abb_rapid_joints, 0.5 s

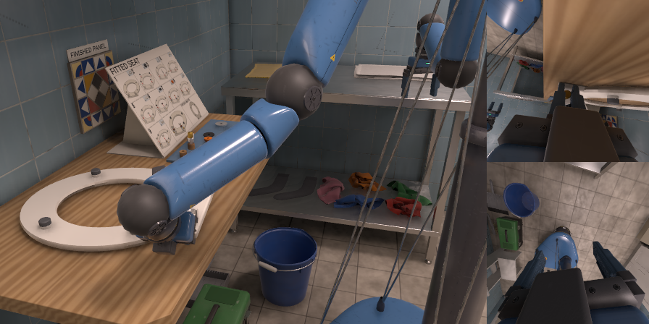R joints 50 -8 118 0 -110 -15, 270 -442 112, 0 0 -100, -57 -82 0, 94. L joints 85 26 48 32 -107 46, 223 581 34, 46 -54 -71, 76 65 0, 14. Torso joints 831. Base. Camera -369 936 509, 68 -60 -42, -67 -74 -2
T_ROB_R: MoveAbsJ [50.1,-8.3,118.4,0.0,-110.0,-15.4], vmax, fine, tool0;
T_ROB_R: g_MoveTo 94.0;
T_ROB_L: MoveAbsJ [85.3,25.8,48.2,31.7,-106.5,45.5], vmax, fine, tool0;
T_ROB_L: g_MoveTo 14.2;
Set_torso [831.0];
Set_base [0.0,0.0,0.0];

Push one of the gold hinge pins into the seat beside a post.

T_ROB_L: MoveAbsJ [84.3,24.0,51.3,32.4,-107.2,46.9], vmax, fine, tool0;
T_ROB_L: g_MoveTo 0.3;
Set_base [0.2,0.1,0.0];
